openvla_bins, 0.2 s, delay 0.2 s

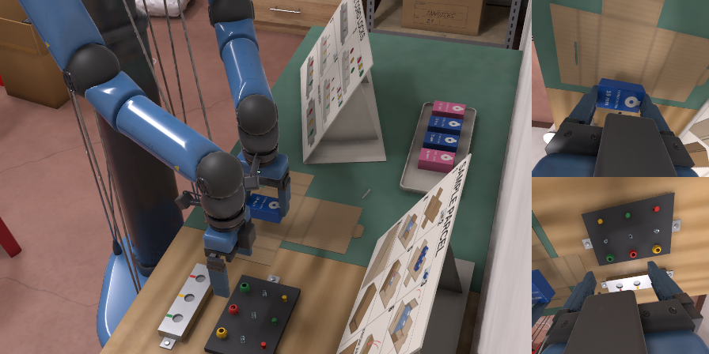R -59 166 1232, 6 76 65, -36 62 -70, 94. L -1 55 1395, 7 76 64, 93 18 -31, 74. Base. Camera 1012, -6 -76 -65

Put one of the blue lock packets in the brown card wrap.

128 128 128 128 128 128 255 128 140 138 129 126 127 184 128 128 128
